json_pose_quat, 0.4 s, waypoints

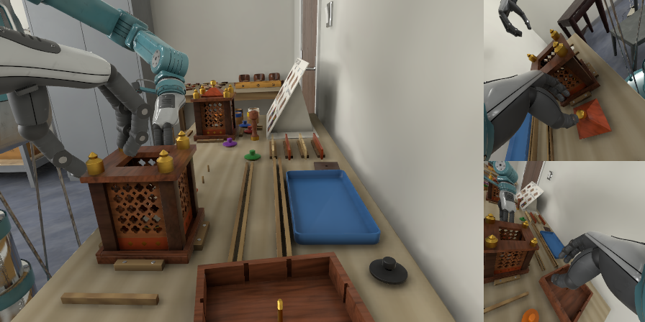R 419 -201 1059, 3 34 -94, 74 62 25, 36, tips 15 21 124, 24 72 125, 6 73 125. L 367 150 930, 0 -1 -100, -19 98 -1, 43, tips 16 -18 124, 24 -76 125, 6 -76 125. Base. Camera 590 -494 1153, -9 94 -34, 100 8 -5
{"right": {"position": [0.419, -0.201, 1.059], "rotation": [0.059, -0.401, -0.899, -0.165], "gripper": 0.036, "thumb": [0.015, 0.021, 0.124], "index": [0.024, 0.072, 0.125], "middle": [0.006, 0.073, 0.125]}, "left": {"position": [0.367, 0.150, 0.930], "rotation": [0.001, 0.093, -0.996, 0.007], "gripper": 0.043, "thumb": [0.016, -0.018, 0.124], "index": [0.024, -0.076, 0.125], "middle": [0.006, -0.076, 0.125]}, "base": [0.000, 0.000, 0.000]}

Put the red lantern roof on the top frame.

{"right": {"position": [0.422, -0.204, 1.059], "rotation": [0.059, -0.402, -0.898, -0.166], "gripper": 0.037, "index": [0.025, 0.073, 0.125]}, "left": {"position": [0.366, 0.151, 0.925], "rotation": [0.001, 0.095, -0.995, 0.006], "thumb": [0.015, -0.018, 0.124]}}
